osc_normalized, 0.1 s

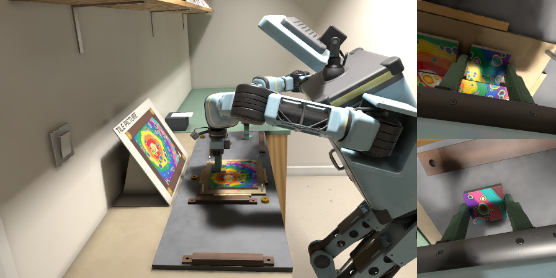R 402 -421 29, 0 0 -100, -1 100 0, 54. L 509 -36 37, 1 0 -100, 0 -100 0, 58. Base. Camera 410 1130 558, 11 -94 -33, -99 -9 -5

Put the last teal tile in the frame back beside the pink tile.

[-0.003, -0.002, 0.000, 0.000, 0.000, 0.000, 0.19, 0.000, 0.000, 0.000, 0.000, 0.000, 0.000, -0.25, 0.000, 0.000, 0.000]
